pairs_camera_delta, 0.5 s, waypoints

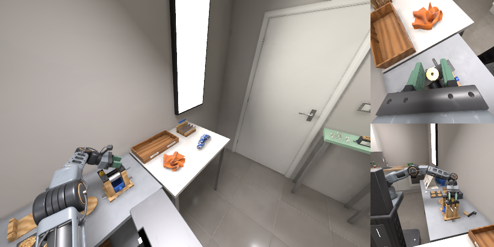R -410 239 762, 70 37 61, 45 44 -78, 36. Base. Head -130 29. Camera 772, 0 -87 -49

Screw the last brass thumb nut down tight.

position x=-2 y=+3 z=+1 rotation rx=-15.8 ry=-14.8 rz=+27.6 | base forward=+0 left=+0 turn_left=+0.0
